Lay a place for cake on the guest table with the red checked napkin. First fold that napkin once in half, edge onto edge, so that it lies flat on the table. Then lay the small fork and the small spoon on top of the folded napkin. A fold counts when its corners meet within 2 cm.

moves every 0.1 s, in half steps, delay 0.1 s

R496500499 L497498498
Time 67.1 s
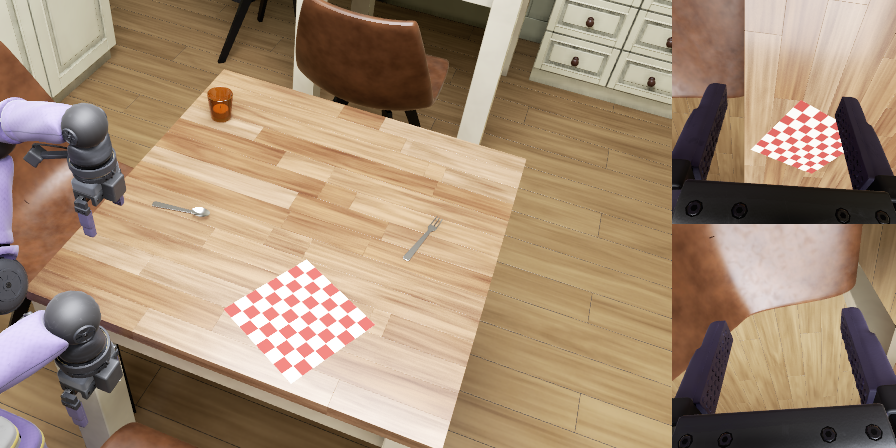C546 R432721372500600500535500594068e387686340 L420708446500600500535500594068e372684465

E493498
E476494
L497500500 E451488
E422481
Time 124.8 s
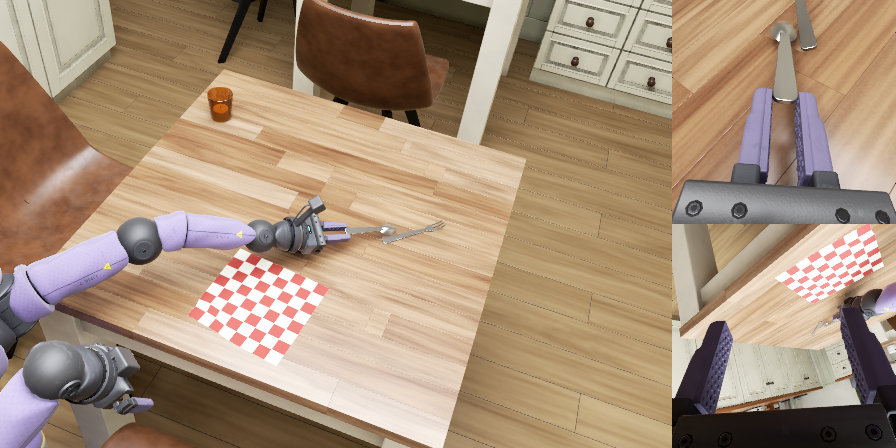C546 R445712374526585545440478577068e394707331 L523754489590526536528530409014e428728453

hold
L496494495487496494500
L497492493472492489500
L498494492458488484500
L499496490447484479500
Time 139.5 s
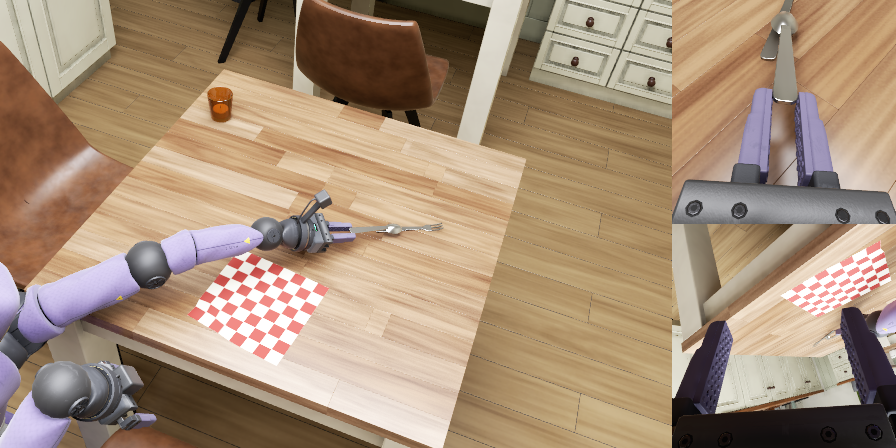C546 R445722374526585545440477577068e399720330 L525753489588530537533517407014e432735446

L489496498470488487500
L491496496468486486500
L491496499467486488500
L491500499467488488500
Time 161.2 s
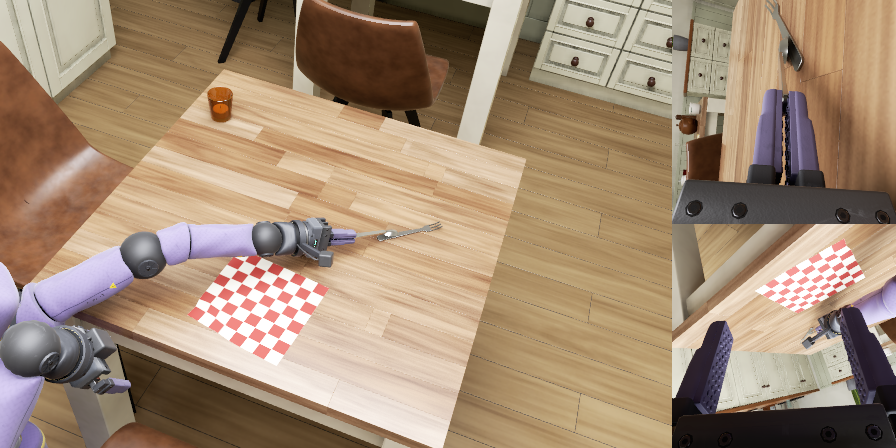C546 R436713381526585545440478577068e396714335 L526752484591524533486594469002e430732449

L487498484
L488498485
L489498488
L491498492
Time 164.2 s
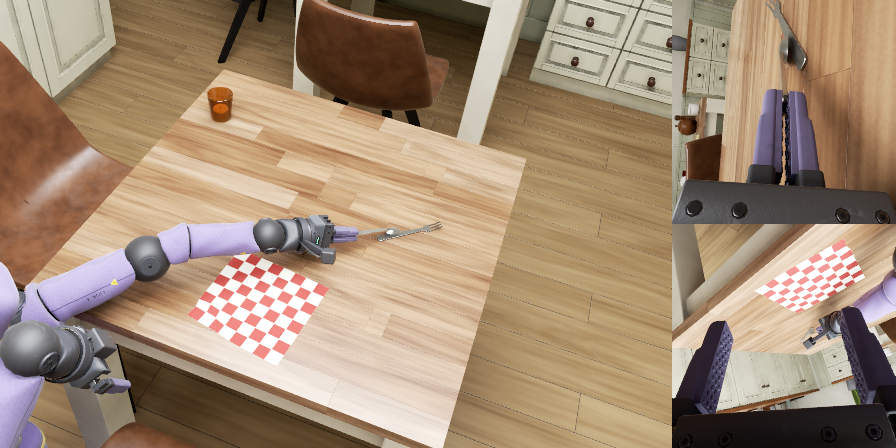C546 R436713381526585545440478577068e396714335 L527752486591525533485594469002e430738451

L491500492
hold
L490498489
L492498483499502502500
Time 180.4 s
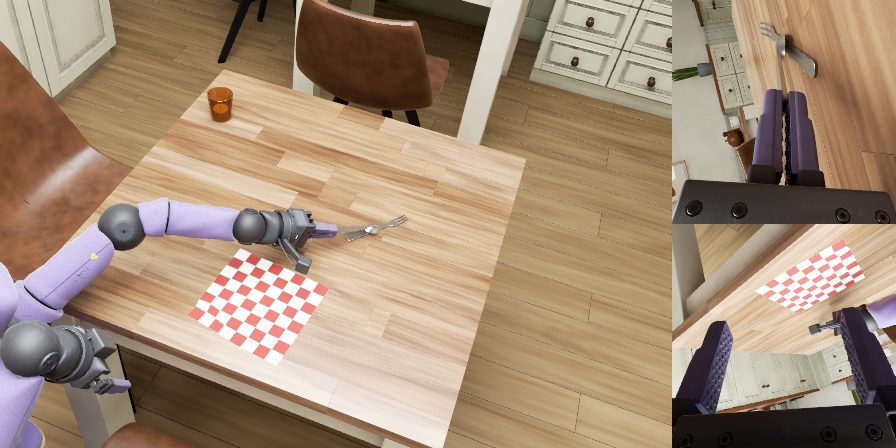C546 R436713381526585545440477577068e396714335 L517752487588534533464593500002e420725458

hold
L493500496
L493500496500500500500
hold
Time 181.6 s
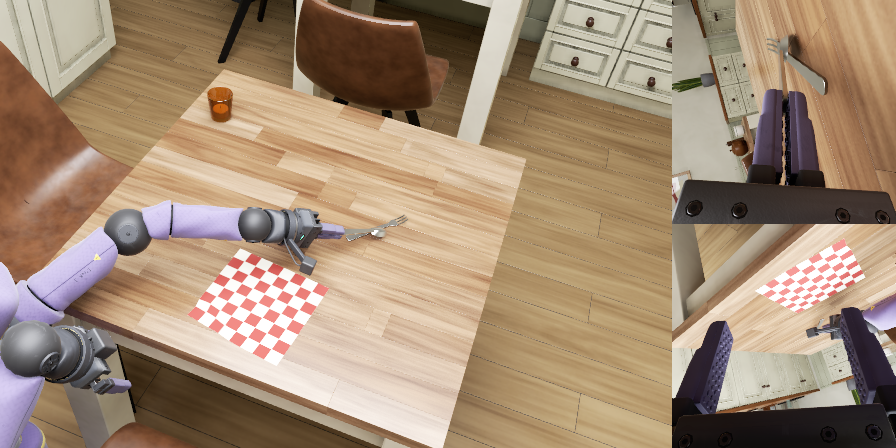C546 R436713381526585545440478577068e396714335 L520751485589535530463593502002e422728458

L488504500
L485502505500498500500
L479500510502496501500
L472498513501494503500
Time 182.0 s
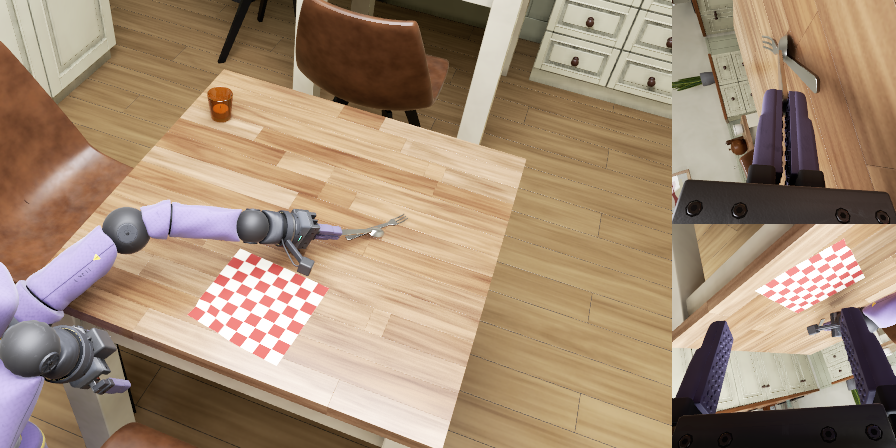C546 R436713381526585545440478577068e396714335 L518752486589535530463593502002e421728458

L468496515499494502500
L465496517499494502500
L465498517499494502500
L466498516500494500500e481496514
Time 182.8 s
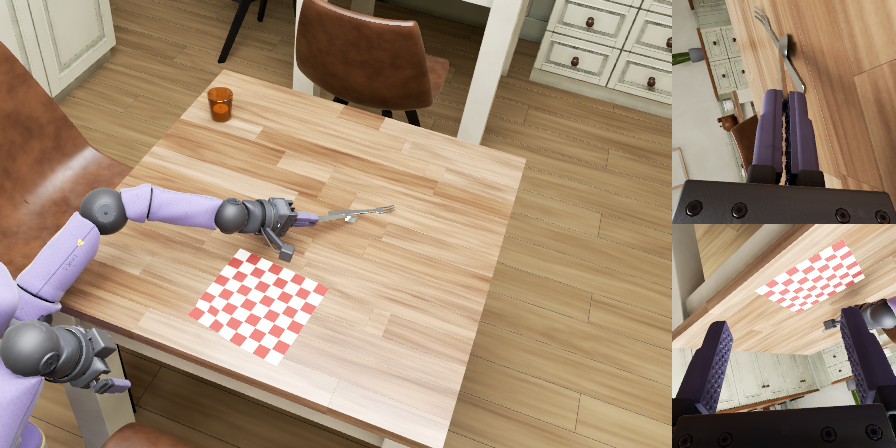C546 R435713381526585545440477577068e396714335 L506751494585537538461592498002e412722464

L483498503
hold
hold
hold
hold
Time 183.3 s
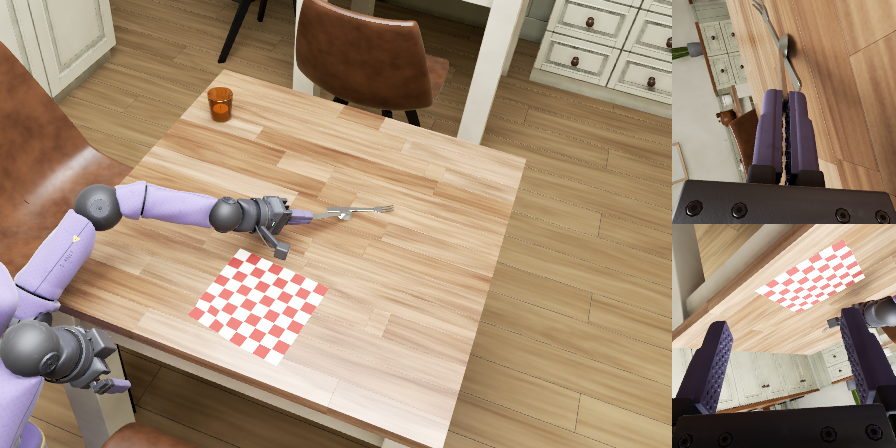C546 R436713381526585545440477577068e396714335 L504751495584537539461592497002e409722466

L496498499
hold
L496496499
hold
L496498499
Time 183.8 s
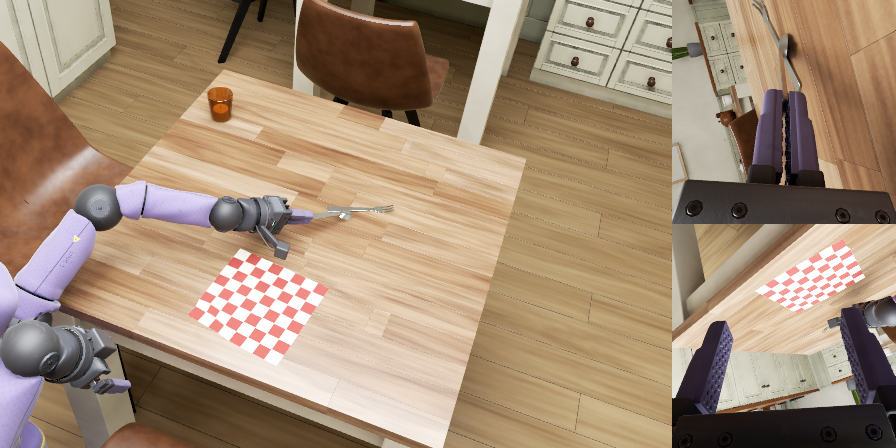C546 R436713381526585545440478577068e396714335 L504751495584537539461592497002e409722465

hold
hold
L495490497
L496482499498500499500
L497480508490498493500
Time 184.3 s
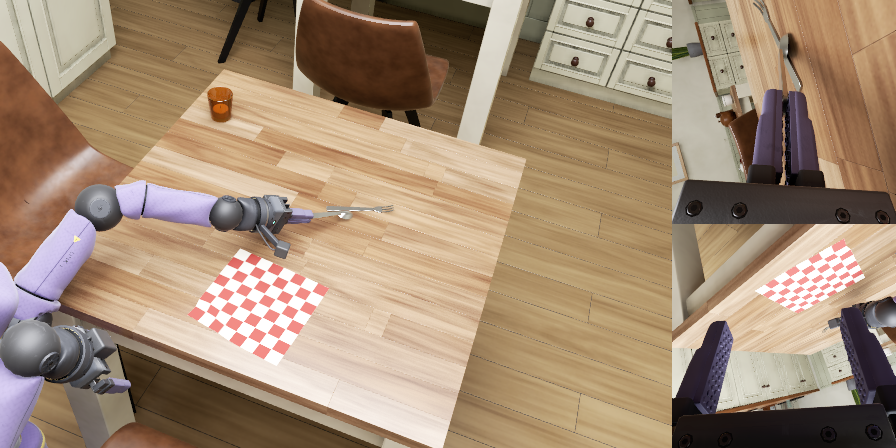C546 R436713381526585545440478577068e396714335 L504750495584537539461592497002e409721465

L499484516480496487500
L502492523474494481500
L502498525471494479500
L501504524473494480500
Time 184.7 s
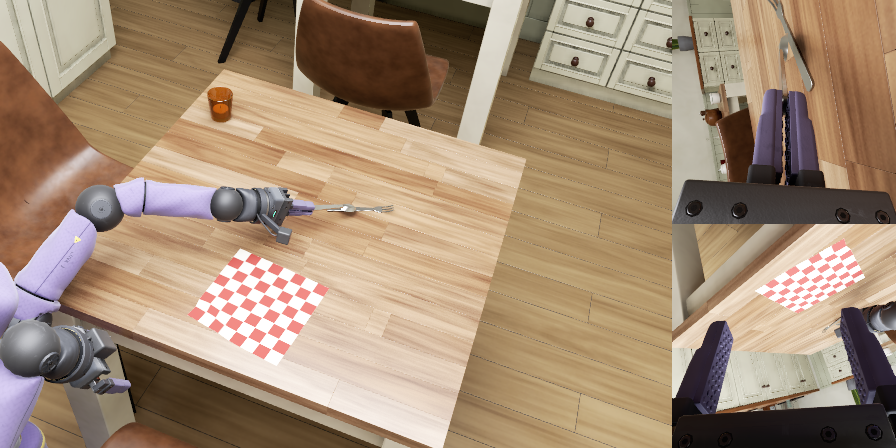C546 R435713381526585545440478577068e396714335 L505748499587535536469594484002e409723466

L500508522477496485500
L498512511487498491500
L494512501
L495508497
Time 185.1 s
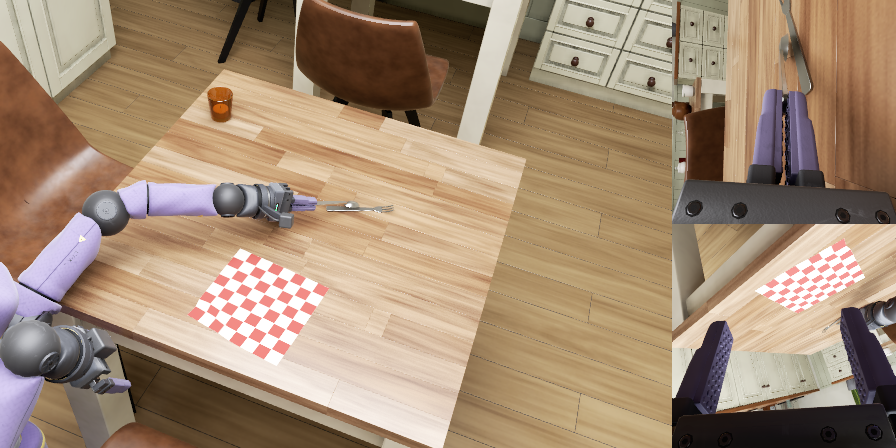C546 R436713382526585545440478577068e396714335 L506750504589531533481592467002e410729469

L495506497
Le503512502
L493502493
L492500490
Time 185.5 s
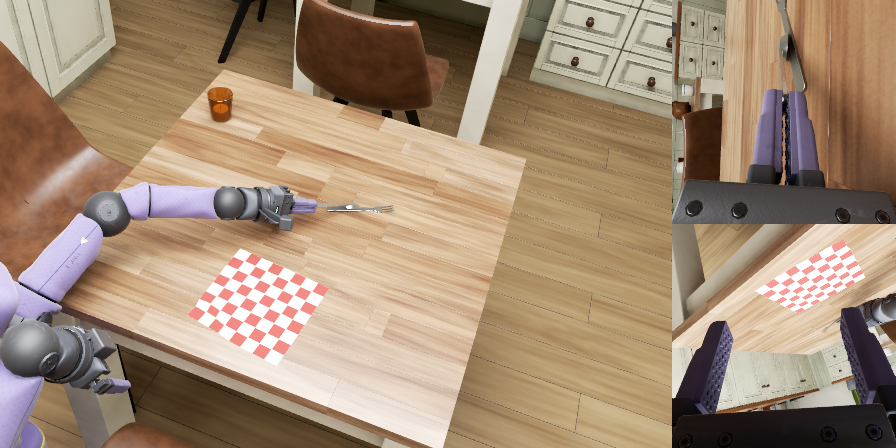C546 R436713381526585545440477577068e396715335 L506751504589530534481593467002e410729469

L489500483
L488500475499500502500
L485498468
L484498466
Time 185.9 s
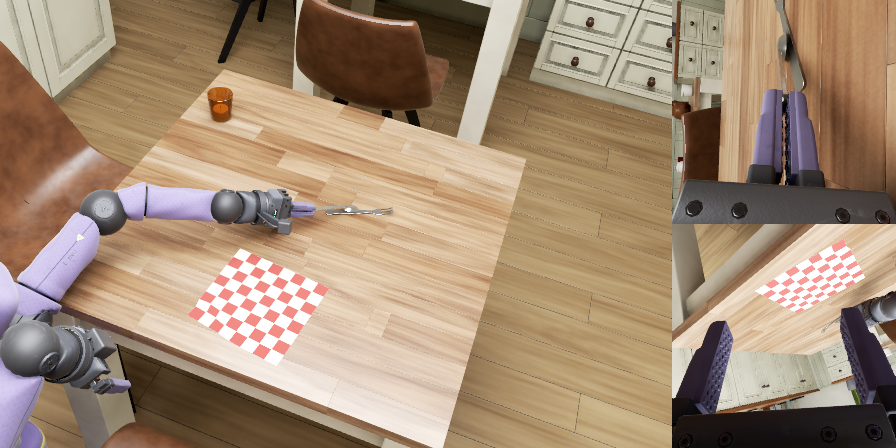C546 R436713381526585545440478577068e396715335 L505752501589531534481592467002e408730471

L484498466
L484498466
L484498466
L486498467
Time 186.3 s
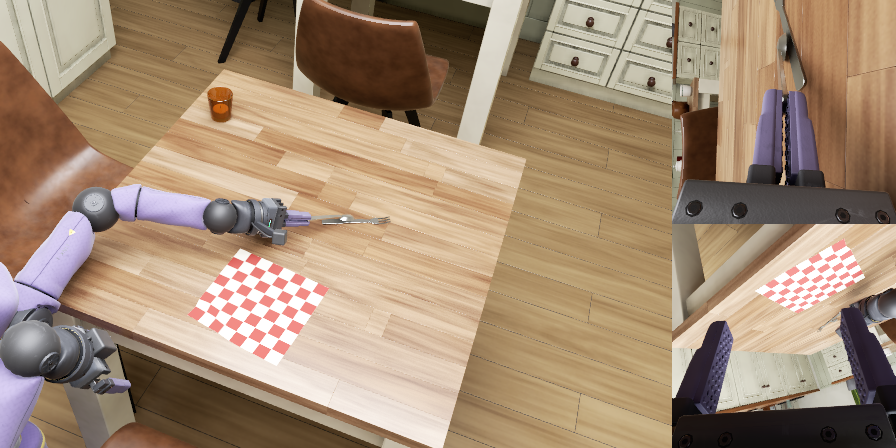C546 R436713381526585545440477577068e396715335 L503752494589531534480592467002e404731474

L486498470
L488498475
L489498483
L491498492
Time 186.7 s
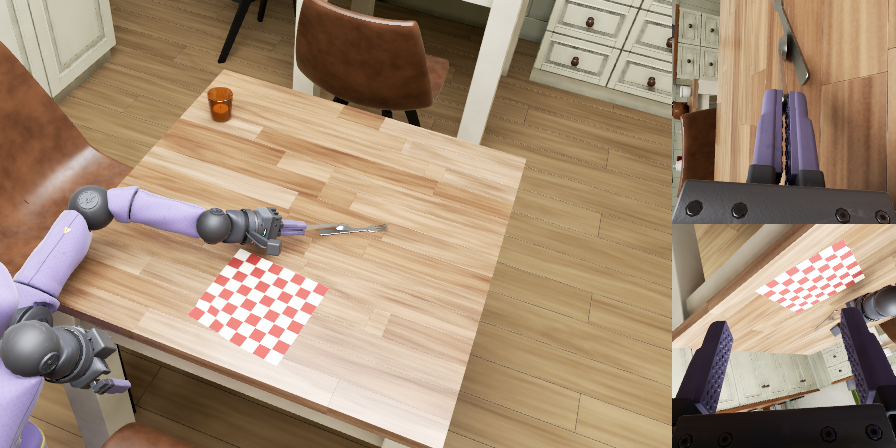C546 R436713381526585545440477577068e396715335 L501752487589531534480592467002e402732475

hold
hold
L496492499
L497486498500498500500
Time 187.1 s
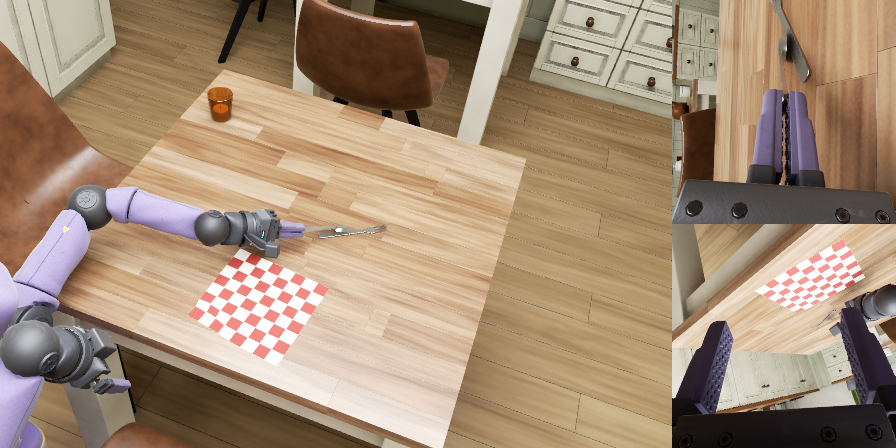C546 R436713381526585545440478577068e396715335 L501751486589531533480592467002e402731475

L505486492504494501500e523492487
L515492488506490502500
L511502490504492501500
L501508496
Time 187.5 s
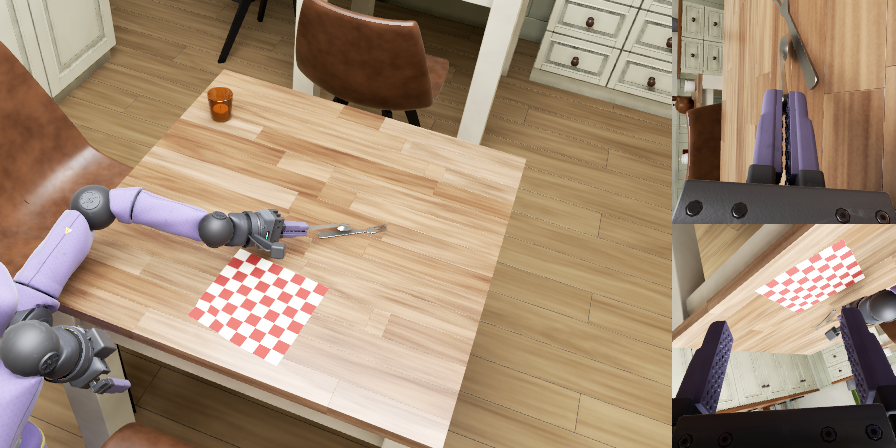C546 R435713381526585545440478577068e396714335 L503750485587531538481593468002e405729472

L494508498
L492504497
L493502493
L493500486
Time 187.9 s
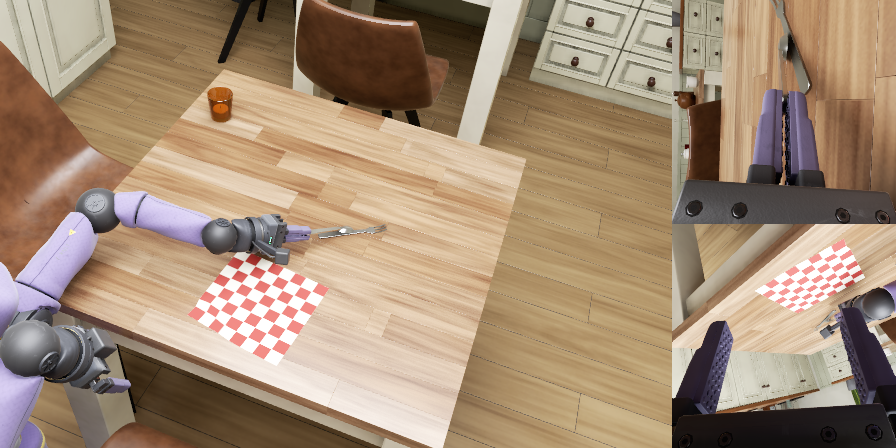C546 R435713382526585545440478577068e396714335 L503751484587530540482593469002e406731473

L490498475499500502500
L487498465
L486498462
L486498462
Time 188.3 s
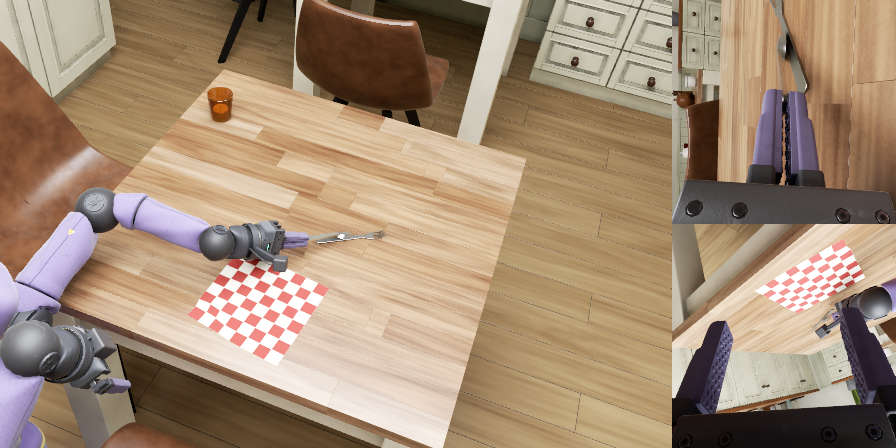C546 R436713381526585545440478577068e396714335 L502752479586531540481593469002e406730472

L485498464
L485498464499500502500
L485498464
L484498466
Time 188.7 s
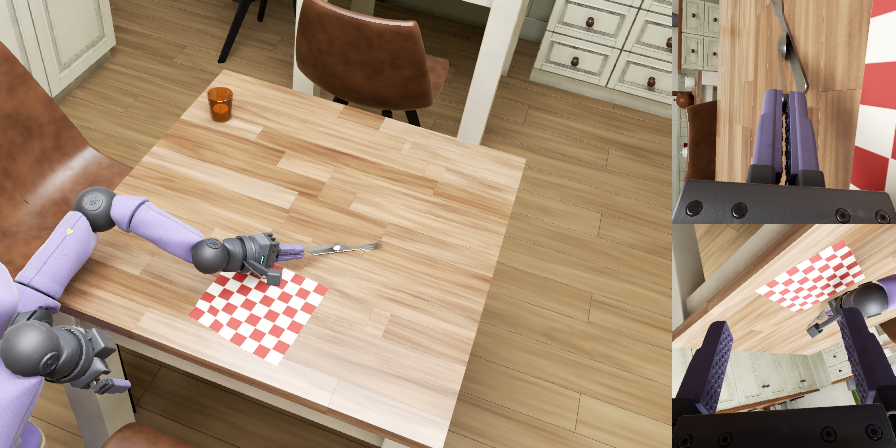C546 R436713381526585545440478577068e396714335 L500752471586531540481593468002e406729472

L486498474
L490496482
L494498491
hold
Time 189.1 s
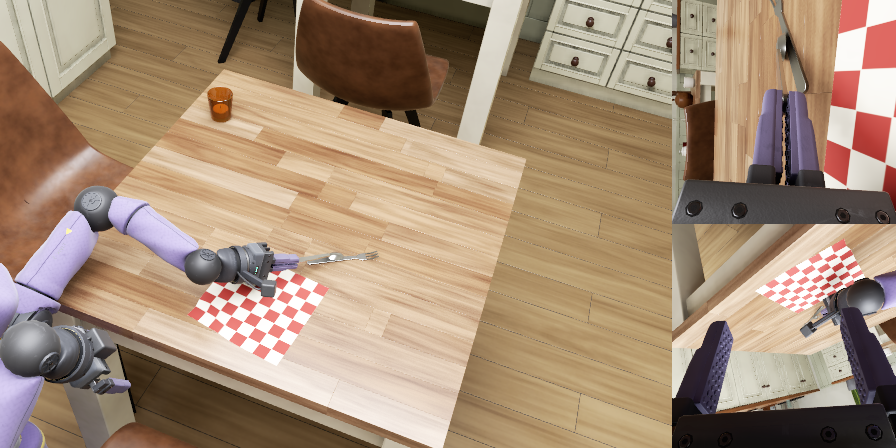C546 R436713381526585545440478577068e396714335 L498751465586532540481593468002e406728471

hold
hold
L496498499499500502500
R496498499 L496496499
R494490498e501494503 L494486501e504496501
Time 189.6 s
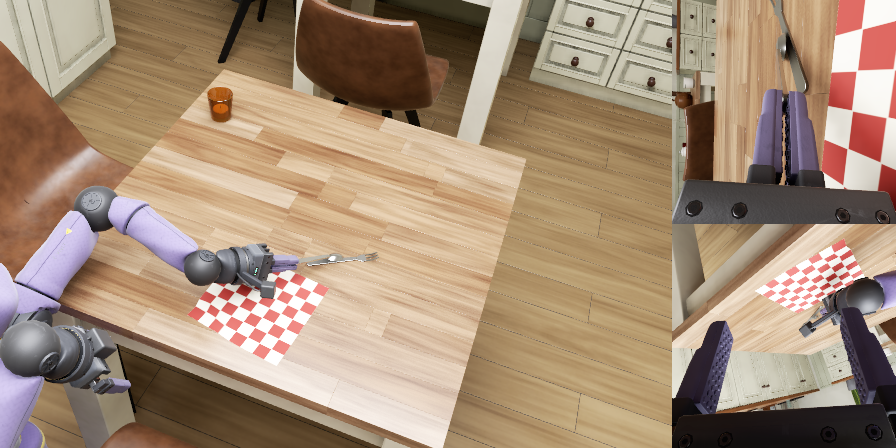C546 R436713381526585545440478577068e396714335 L498752465586532540481593468002e406728471

R493474500501500498500e498480506 L494470501e505490503
R493460500499500497500e495466511 L493456500499500497500e503476502
R493450500e490454519 L493448500e503464499
R496448499e490452522 L494446501e503458495
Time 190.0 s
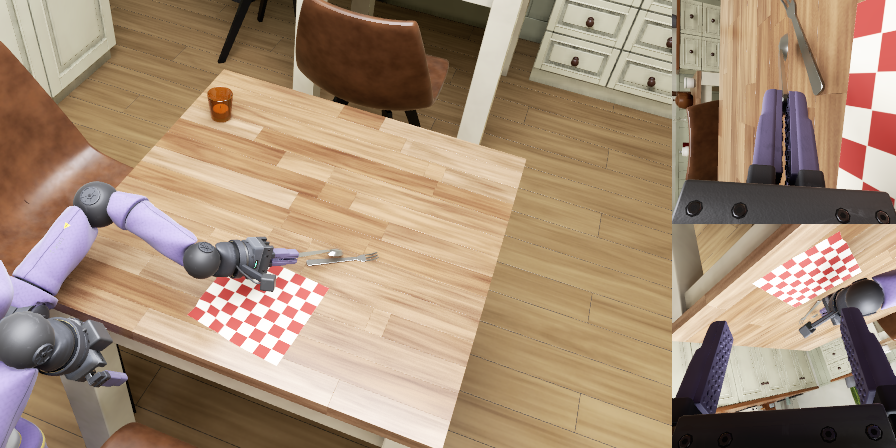C546 R435708382526585545440478577068e394710336 L498746465586532539481593467002e406725472

R497454498e493456517 L496450499e504456493
R497458498e494460513 L497456498e504454493
R497460498e494460513 L496458499e505452492
R498460499e494460513 L496458499e505454492
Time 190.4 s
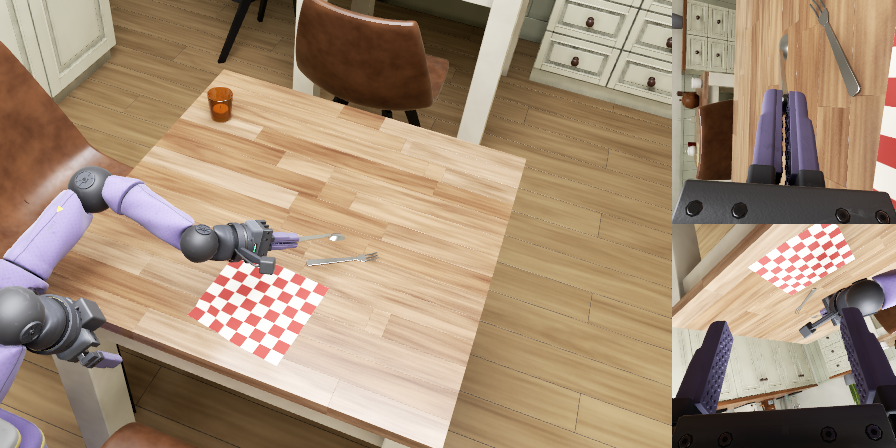C546 R435697382526585545440478577068e392699339 L498735465586532539481593467002e405716471

R499462497e494460513 L498460499e507452490
R499468497e498466506 L498468499e508456491
R499482497502500501500e503480499 L497482498502500501500e508468491
hold
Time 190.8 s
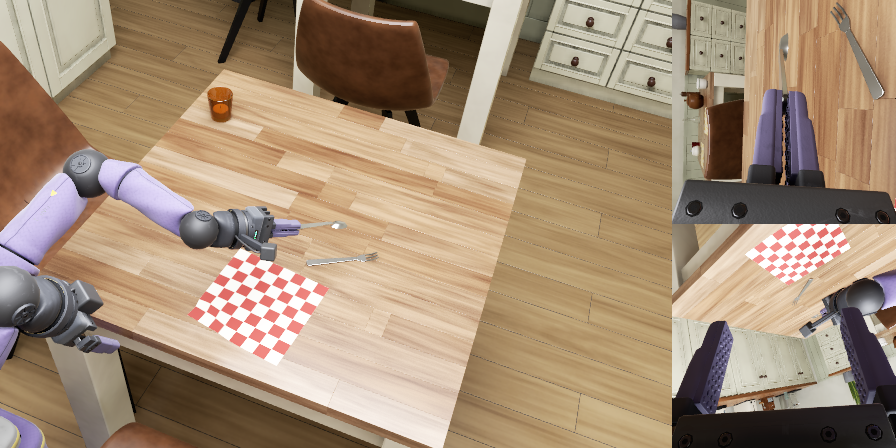C546 R435689382526585545440478577068e390690341 L498727465586532539481593467002e406706471

R497502498
L497496501
hold
hold
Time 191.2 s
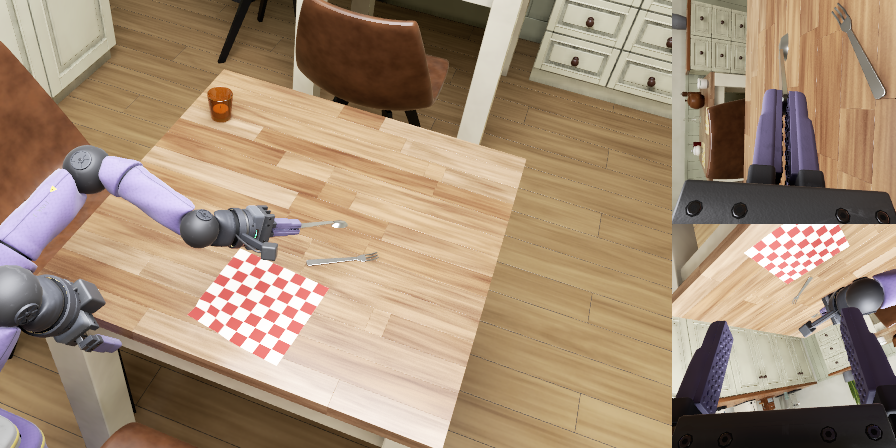C546 R436689381526585546440477576068e391689340 L498727465586532540480593468002e406704470

R497500498506508502500 L493484493478504490500
R500502500514516504496 L489470483453508481500
R503504499524524506500 L476460467436510477500
R506506499532532509492 L464454453428510479500
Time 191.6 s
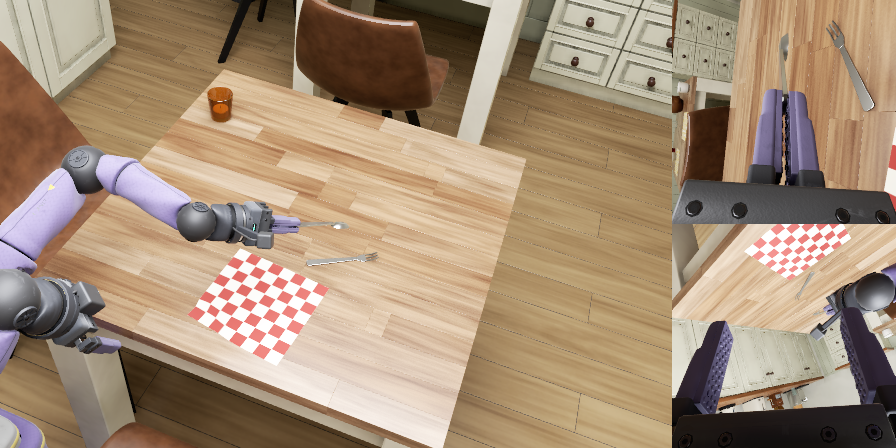C546 R436689382527583548445473579068e391690338 L497724464589532531485587452002e404707473

R508506498537536510500 L456456443423510483500
R508506498538538511496 L454460439419512485500
R508504498538538511500 L452466438417512491500
R510504499538538511496 L451468437417514498500
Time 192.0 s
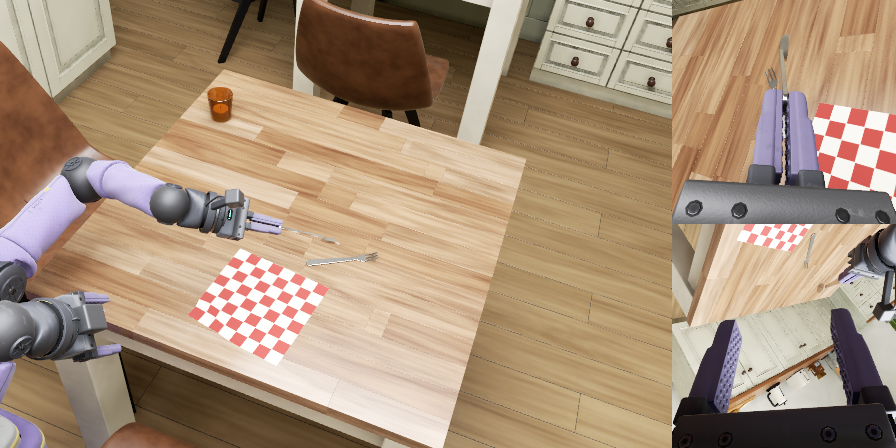C546 R438690382536571560469448580056e393697328 L489715452595530505490548413002e400720479

R510506499537538510500 L448470433420514502500
R509506497537538510496 L448472433419514507500
R509504497538536511500 L447474434419516514500
R511504495538536511496 L447476434421518518500
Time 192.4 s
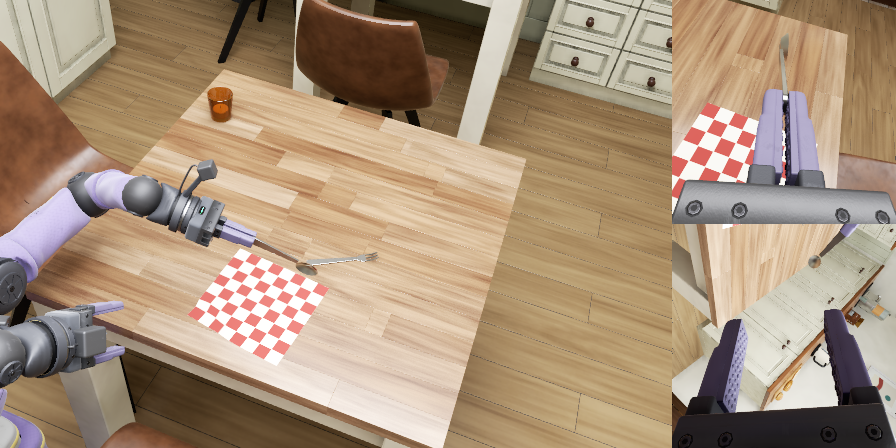C546 R441692381550556566496425567048e392704320 L479708437594526478480488403002e401728479

R511506495537538512500 L446476433423518523500
R511506495537538512496 L444476432424520529500
R511504495537538510500 L443478434426522533500
R509504494535536509496 L445480435428522537500
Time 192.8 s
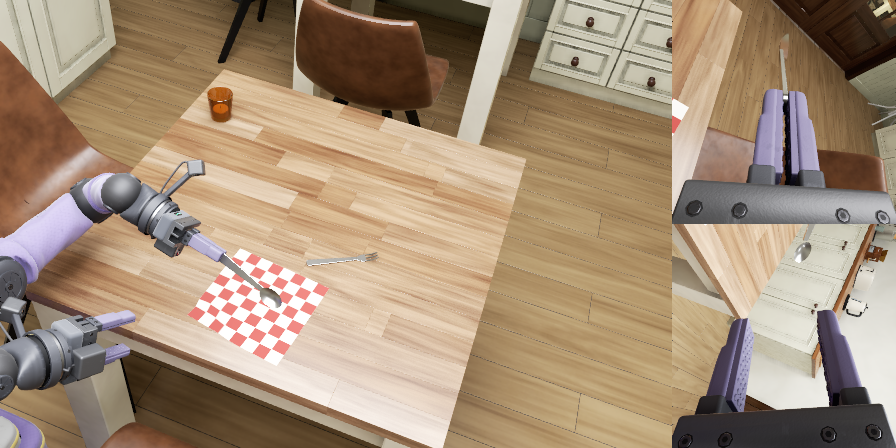C546 R445693381564543564519411540040e390709315 L468703423585520452476433430002e401731478

R506504494528528509500 L443480434432524542500
R505502496520518506500 L442482436435526544500
L441482437438528548500
R497500498503502499500 L442486438443528551500
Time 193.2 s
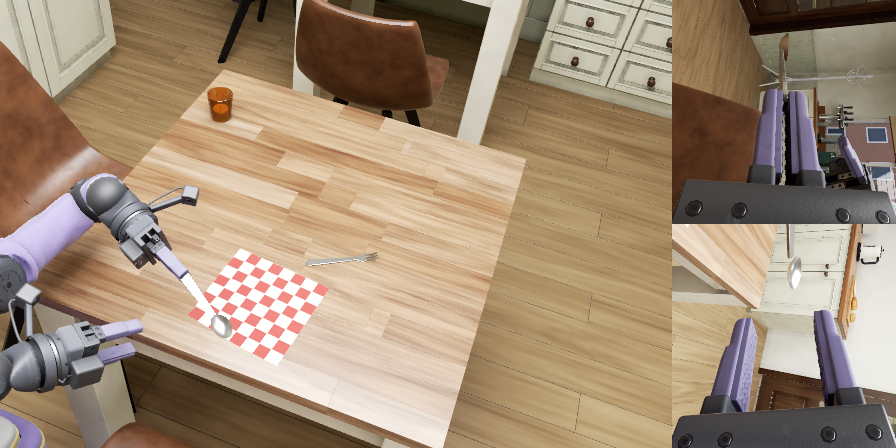C546 R447694380575534557531406515036e390710313 L456699409570512429493403477002e402730478

R496498499 L452490452453526550500
L466494468463522542500
L481498485479514525500
Le494496501
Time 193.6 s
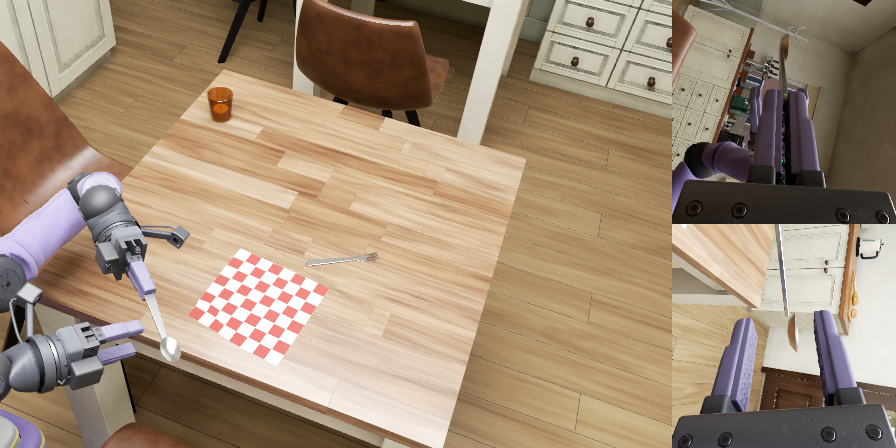C546 R447694380576533557531406514036e390711313 L447696398552504415527404512002e401727479

L496500499499500502500
hold
hold
hold
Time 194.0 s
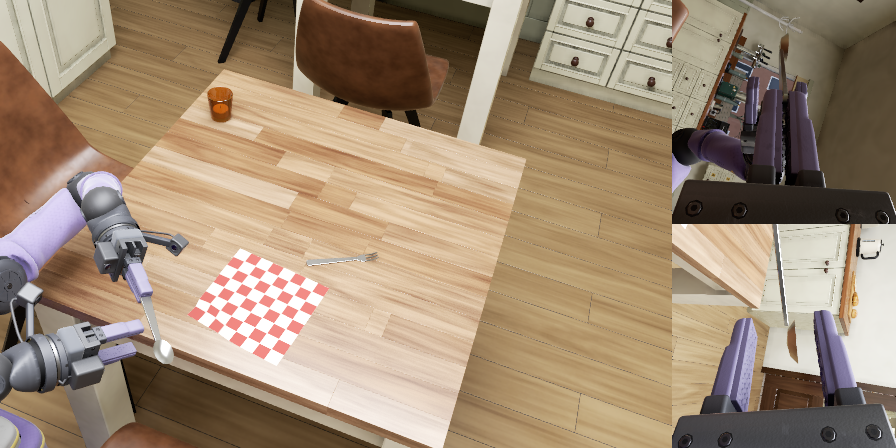C546 R447694380575533557531406514036e390711313 L446696398550504413531406514002e401727479

L496500499
R503502502500500500492
R512506510
R521510519500500500484
R526514522
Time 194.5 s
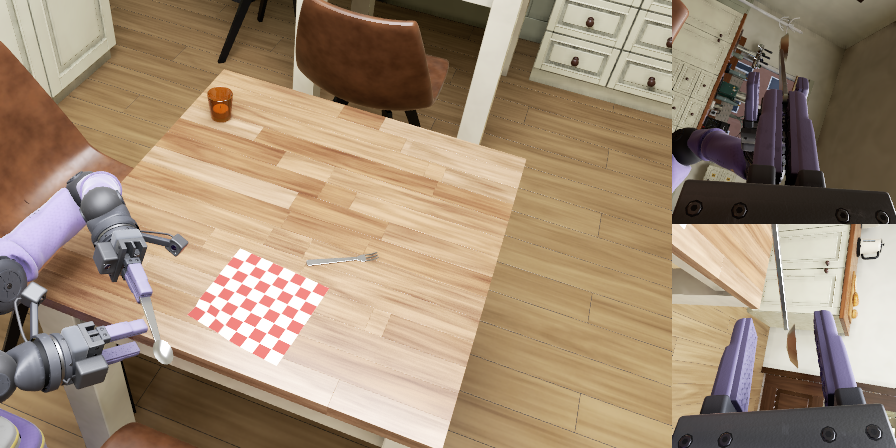C546 R448695381575533557531406514035e391711314 L446696398550504413531406514002e401727479

R523512520500500500496
R516508513
R507504507
hold
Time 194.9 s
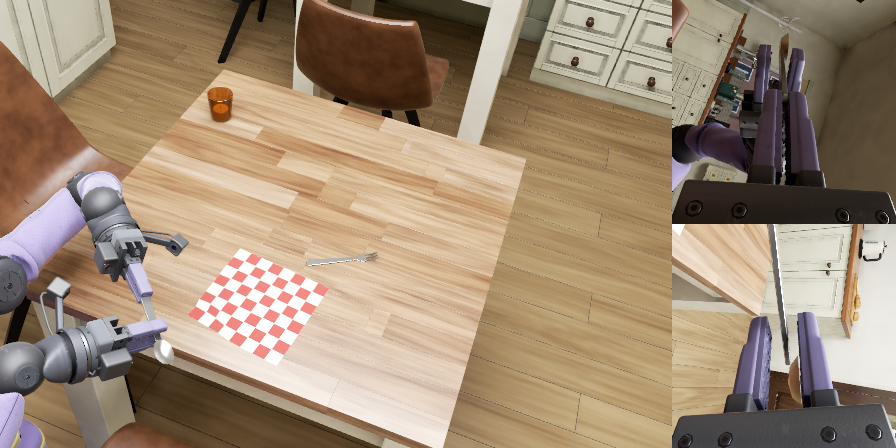C546 R454698385575534557531406514017e394712318 L446696398550504414531406514002e401727479

hold
R498498499500502500484
hold
R496500499
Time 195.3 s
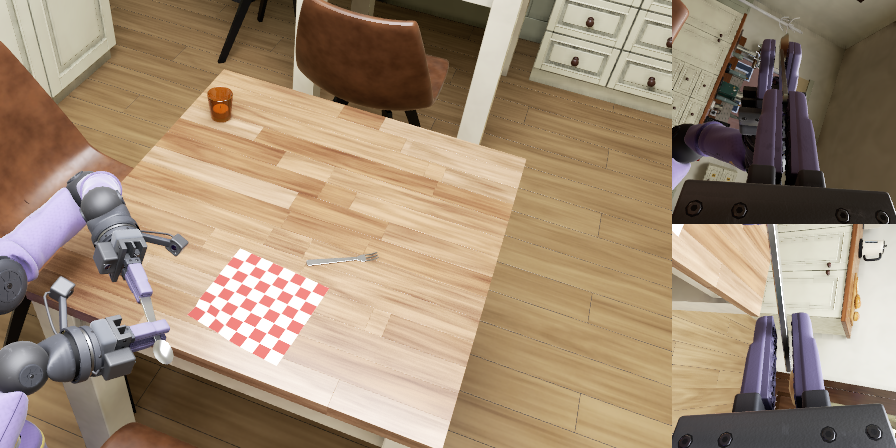C546 R455698386576534556531406514004e394712319 L446696398550504413531406514002e401727479

hold
hold
hold
L496498499500500500524
R496500499498498499500
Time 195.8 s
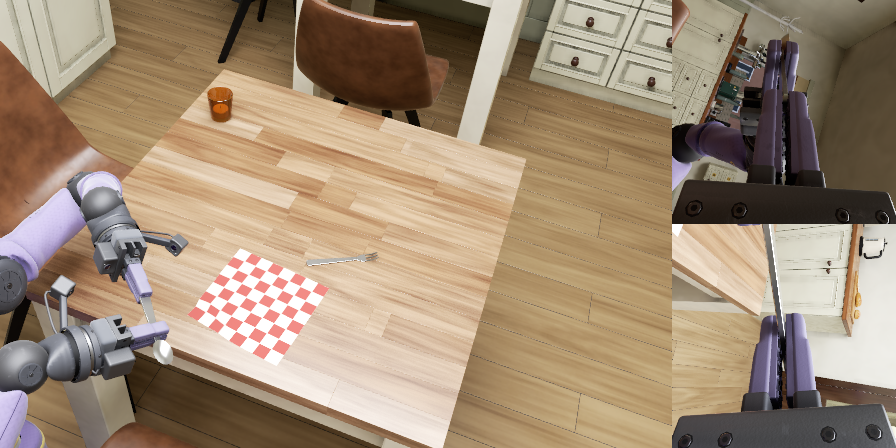C546 R455698386576533556532406513003e394712319 L446696398550504413531406513002e401727479

hold
hold
R498498499
hold
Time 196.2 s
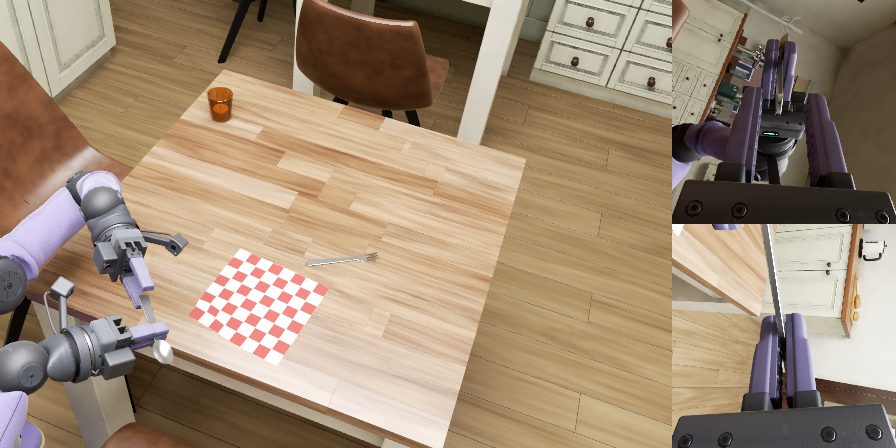C546 R455698386575534556531406514003e394712319 L446696398550504413532406514026e401727479

hold
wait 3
L496502502
hold
hold
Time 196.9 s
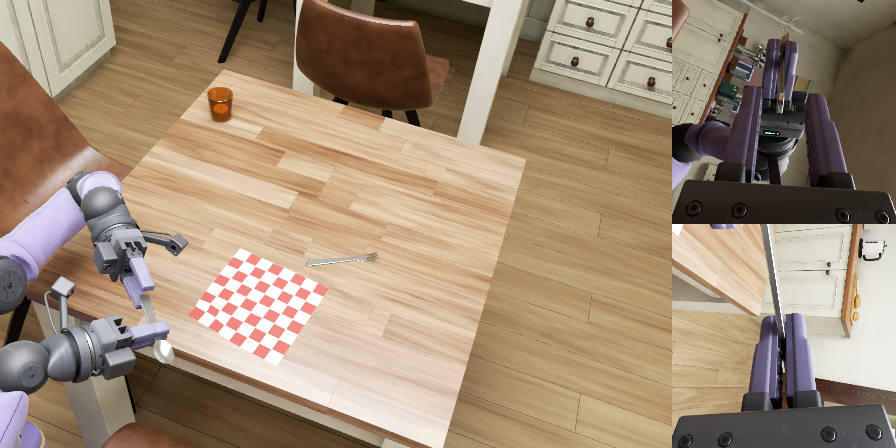C546 R455698386575534556531406514003e394712319 L446696398550504413531406514026e401727479

hold
L481498521500500500514e510542492
L472498546503498499540
L491506554521486502538
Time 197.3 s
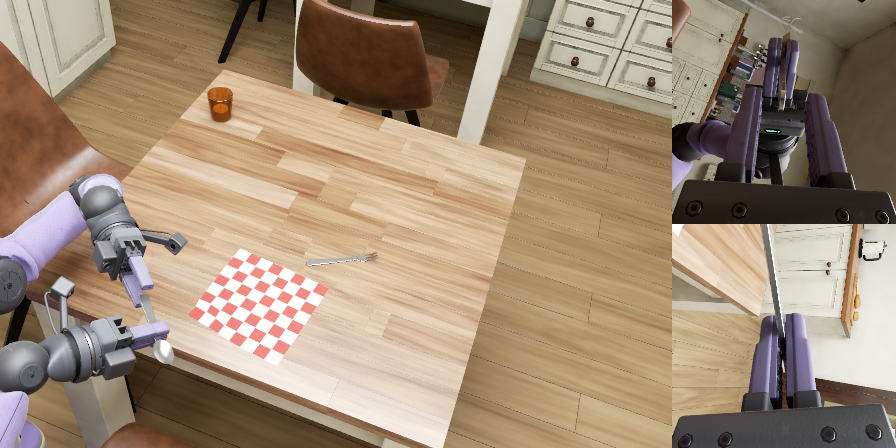C546 R455698386575534556531406514003e394712319 L445696400550504413532406514030e402732478

L521518552540474505500
L553538561557464508500
L578558570567458511500
L593570570573458512500
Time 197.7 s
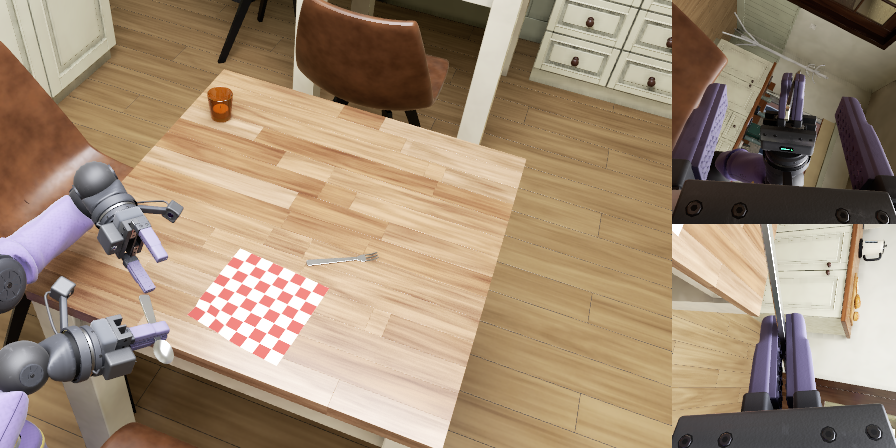C546 R455698386575534556531406514003e394712319 L449701412563527427534406494068e401730479

L597574564576460516500
L596578558575462521500
L595578553576464523500
L592578549575466525500
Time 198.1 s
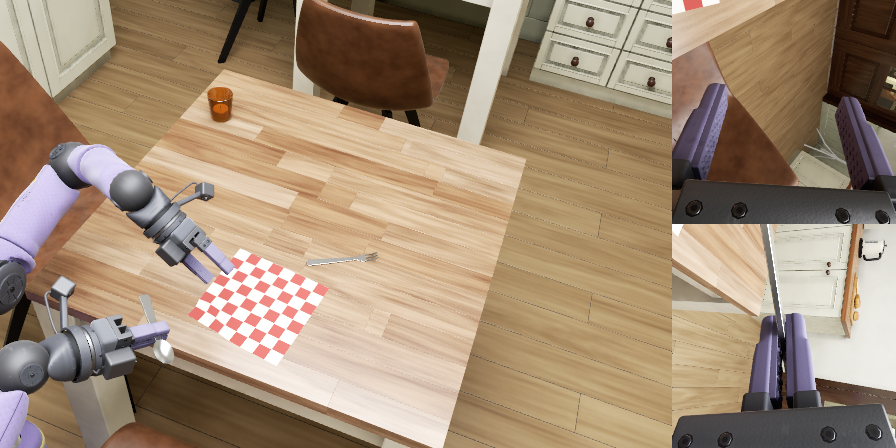C546 R455698386575534556531406514003e394712319 L471718426572564474552425459068e398705476

L589578544572468528500e594448371
L581578537570470532500e610504369
L572574528566474531500e613552371
L544554517545482522500e580560404
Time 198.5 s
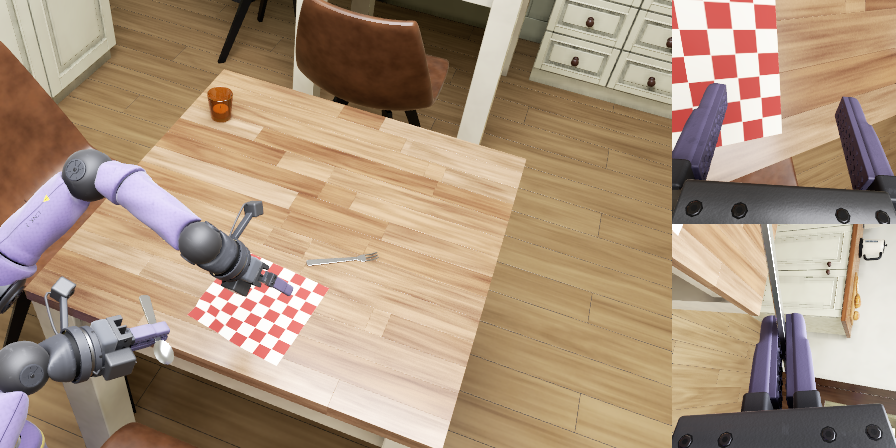C546 R455698386576534556531406514003e394712319 L491735436555578530576468444068e416693451

L513530506523488513500e541544445
L499510502514494507500e524532468
L499506502513496506500e522534474
L502508501511496505500e523542479
